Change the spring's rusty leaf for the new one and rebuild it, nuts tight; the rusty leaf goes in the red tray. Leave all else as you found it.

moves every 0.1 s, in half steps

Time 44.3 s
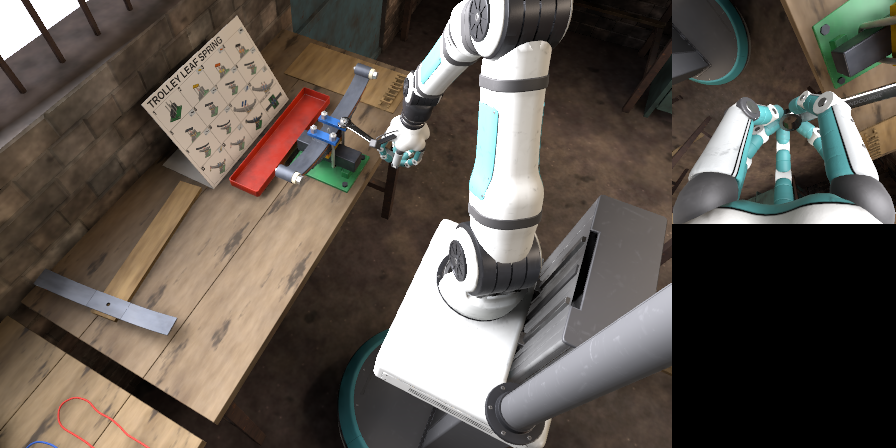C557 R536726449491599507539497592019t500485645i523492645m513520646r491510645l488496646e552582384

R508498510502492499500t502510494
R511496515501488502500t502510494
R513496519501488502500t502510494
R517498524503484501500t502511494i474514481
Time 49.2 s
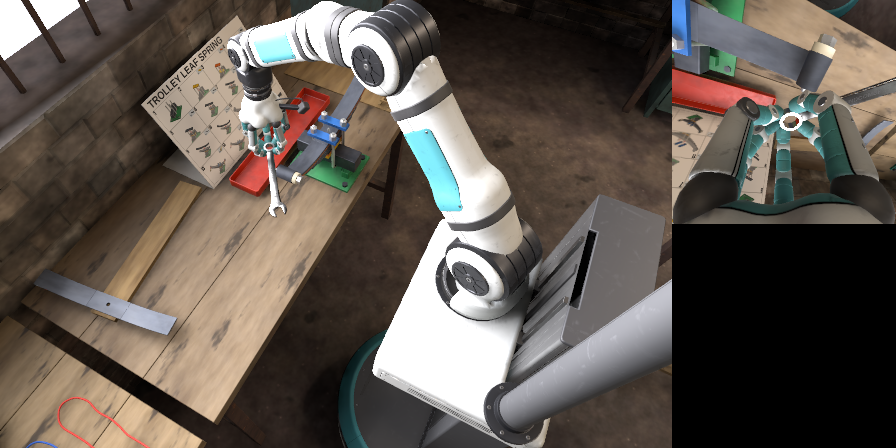C557 R452706442503599490414497449018t500486645i523491645m514519646r492510645l489495645e514596386

R413496468501454502500t502511493
R414496470500454500500t502511493
R414496470498454501500t502511494
R414498472498456501500t502511494
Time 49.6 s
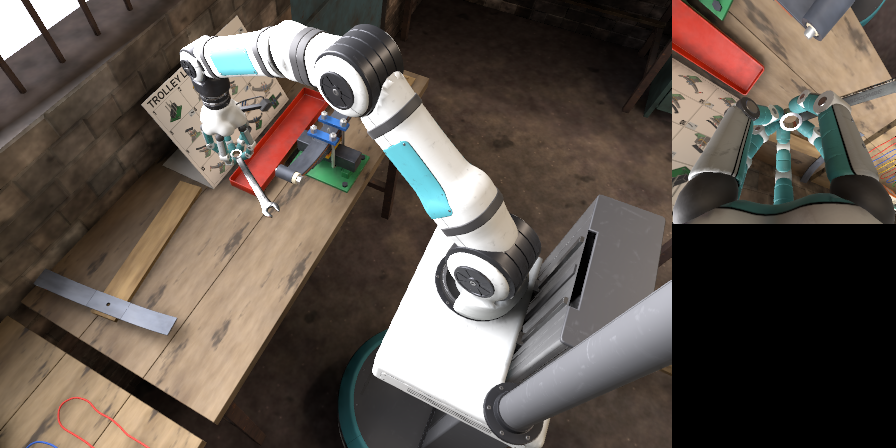C557 R432706436507599491438497422018t500486644i523491645m514519646r492510645l489496645e503605384

R419498473500458500500t502511494
R435496478500466500500t502511494
R456496483499476503500t502511494
R478496491499488503500t502511494
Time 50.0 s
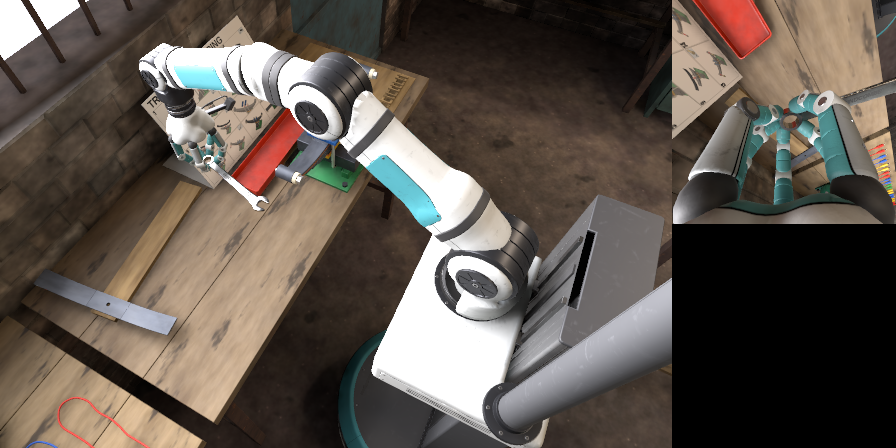C557 R417706431508599493460497408018t500486645i523491645m514519646r492510645l489495645e495614383

R495498498500496500500t502511494
R503498501t502511494
Rt502511494
Rt502511494
Rt502511494
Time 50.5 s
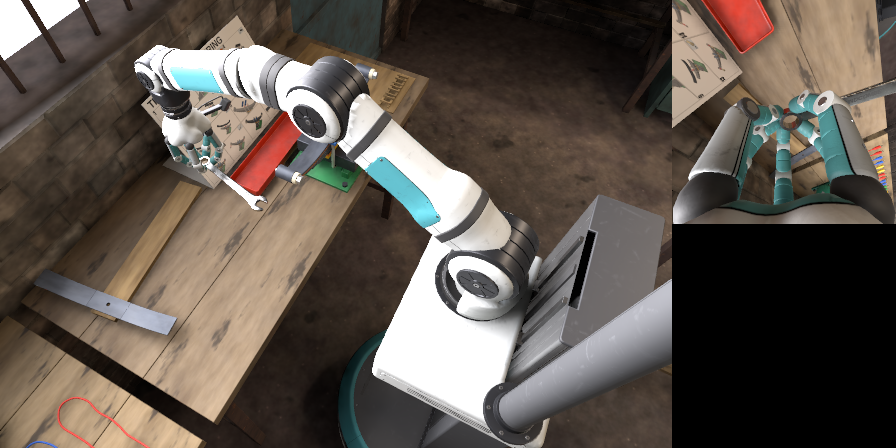C557 R416706431508599494462497408018t500486645i523491645m514519646r492510645l489495645e494615383

Rt502511494
R505496502t502511494
Rt502511494
Rt502511493l510501494
Rt502511493
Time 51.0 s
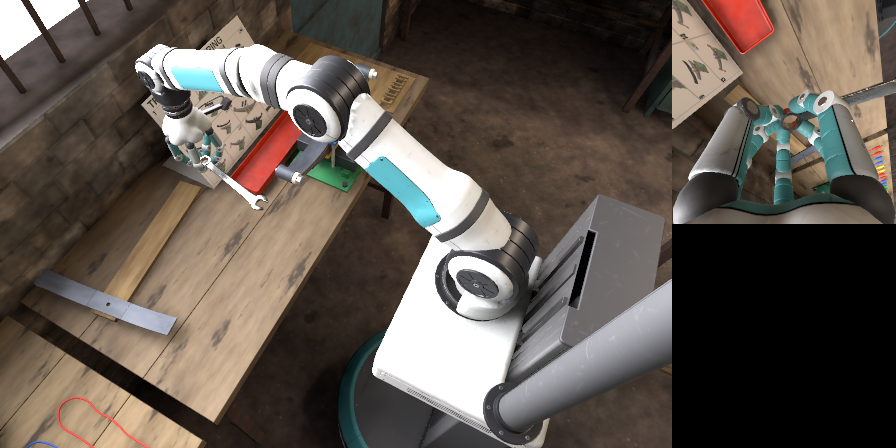C557 R416706431508599494462497408018t500486645i523491645m514519646r492510645l489495645e494615383

Rt502511494
R504498499497500499500t502511494 B500499500
Rt502511494 B502493500
Rt502511494 B504484500
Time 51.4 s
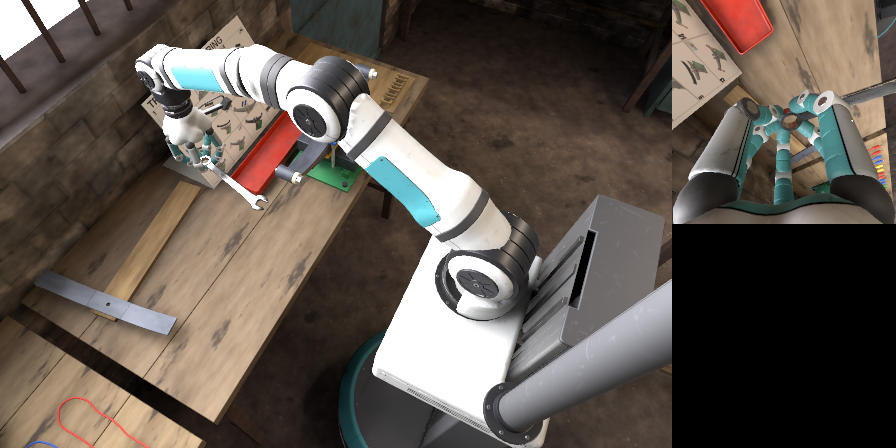C557 R416706431509599493462497408018t500486645i523491645m514519646r492510645l489495645e494616384

Rt502511494 B506474500
Rt502511494 B508465500
Rt502511494 B511457499
R503496501t502511494 B512449499
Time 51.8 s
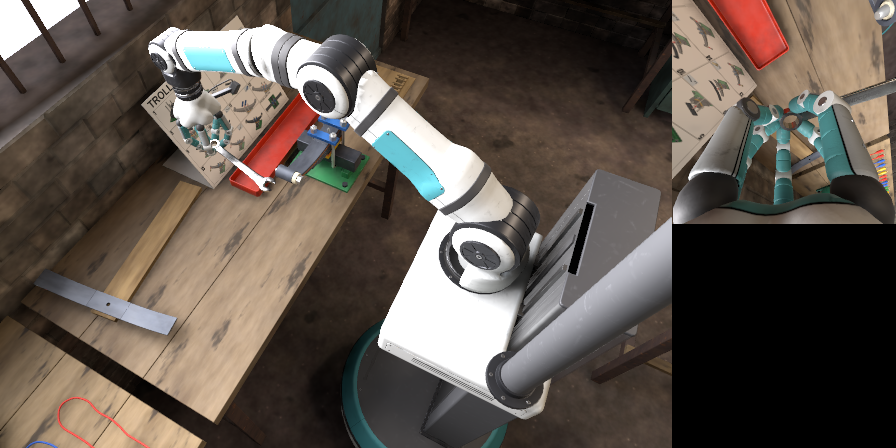C557 R420706447509599493462497408018t500486645i523491645m514519646r492510645l489495645e498616399

Rt502511494 B514443500
Rt502511494 B515439500
Rt502511494 B515437499
R504498499t502511494 B515435499
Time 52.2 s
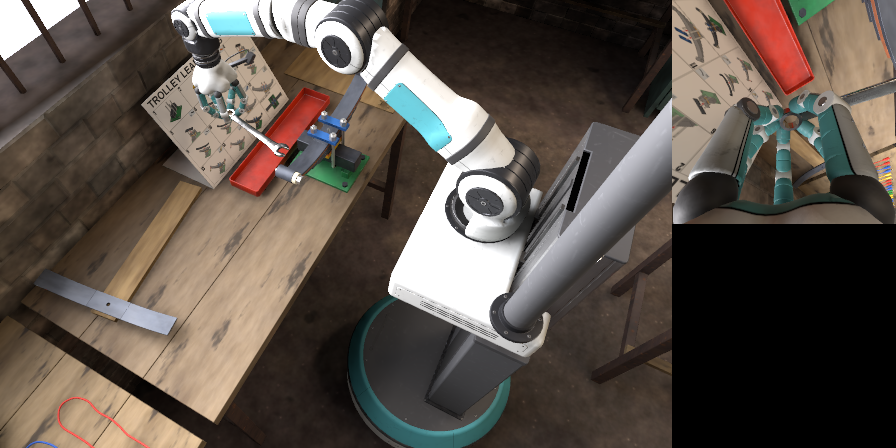C557 R426706474509599493462497408018t500486645i523491645m514519646r492510645l489495645e504616425

Rt502511494r512496494 B516435499
Rt502511494 B515437500
Rt502511494l509501495 B514441500
Rt502511494 B513445499
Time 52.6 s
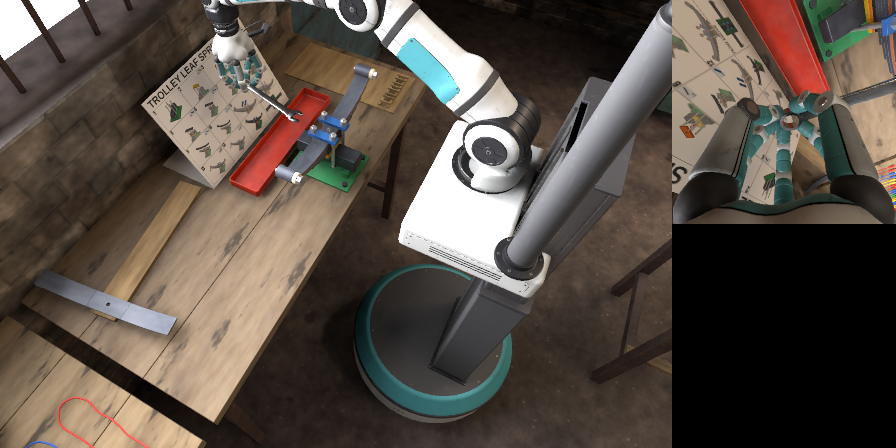C557 R434706502509599493462497408018t500486645i523491645m514519646r492510645l489496645e511616453

Rt502511493 B512451499
Rt502511493 B510459500
Rt502511494 B508467500
Rt502511494 B506476500
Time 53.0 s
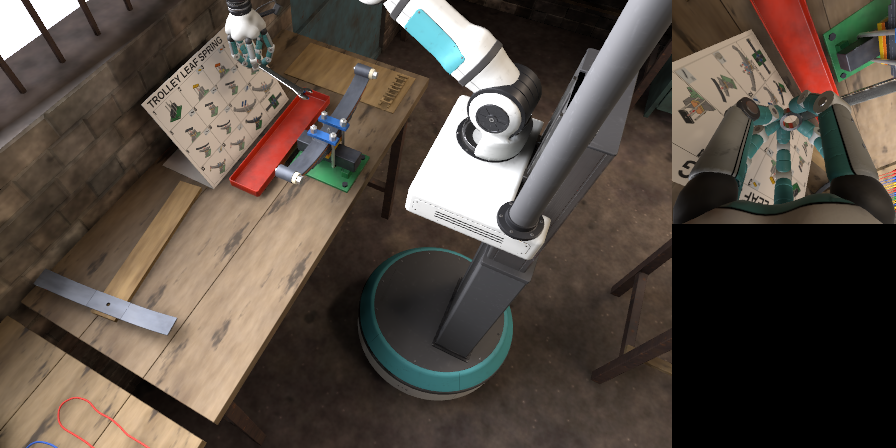C557 R439706521509599493461496408018t500486645i523491645m514519646r492510645l489496645e516615472

Rt502511494 B504486500
Rt502511494
Rt502511494
Rt502511494
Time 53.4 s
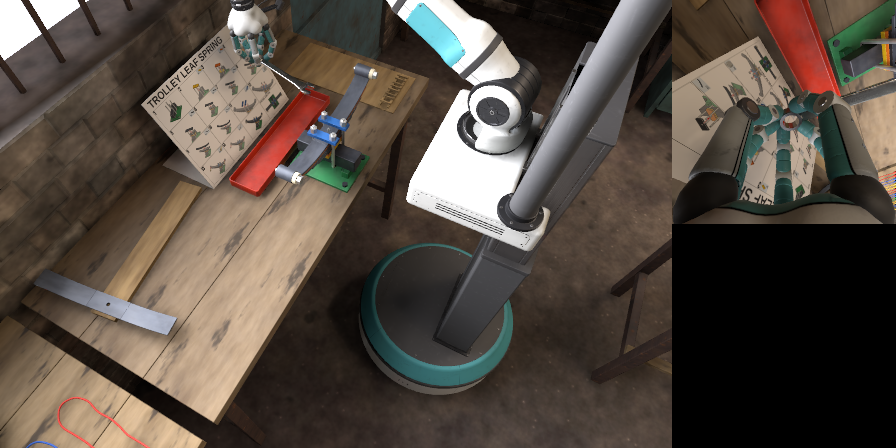C557 R439706524509599493461497408018t500486645i523491645m514519646r492510645l489496645e517615476

Rt502511493
Rt502511493
Rt502511494
Rt502511494
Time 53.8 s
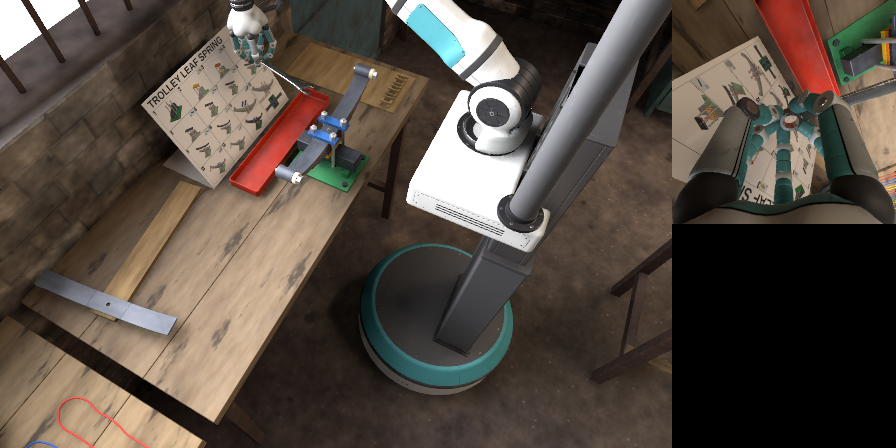C557 R439706524509599493461497408018t500486645i523491645m514519646r492510645l489496645e517616476

Rt502511494
Rt502511494
Rt502511494
R503502501t502511494
R503516503t502511494
R504532505t502511494
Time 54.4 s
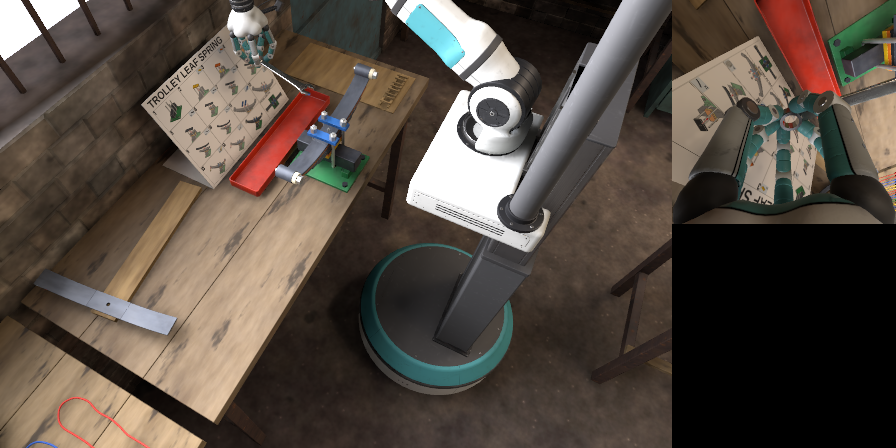C557 R439708524509599493461497408018t500486645i523491645m514519646r492510645l489495645e516617476

R504550507t502511493
R508558506t502511493
R515556501t502511493
R518544498t502511494
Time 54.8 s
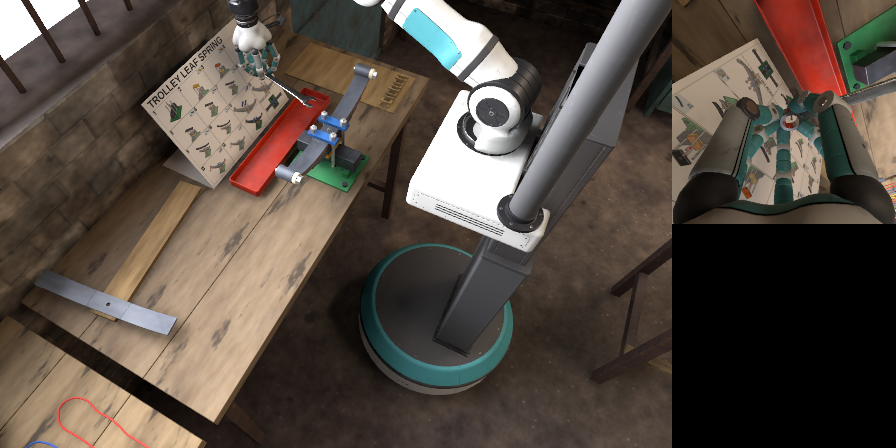C557 R440720526509599493461497408018t500486644i523491645m514519646r492510645l489496645e515621478

R521528493t502511494i474514481m487474482
R520516491t502511494
R513504495t502511494
Rt502511493
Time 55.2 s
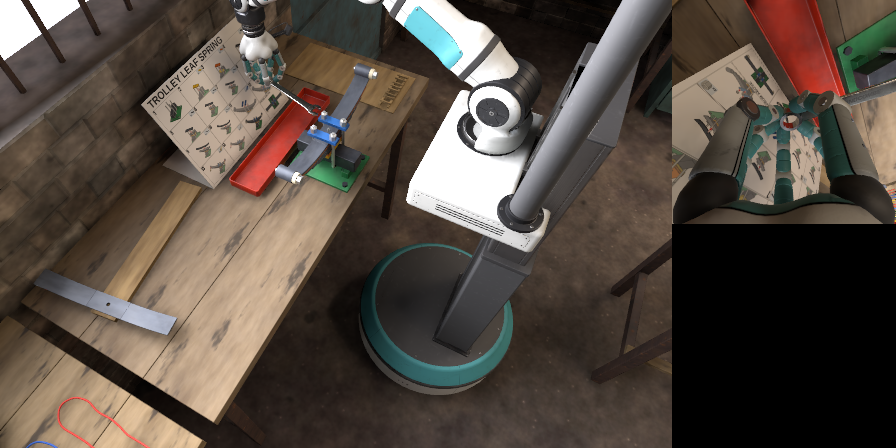C557 R444725524509599493461497408018t500486645i523491645m514520646r492510645l489496645e516619478

Rt502511493
Rt502511494
R504498499t502511494
Rt502511494
R504498499t502511494
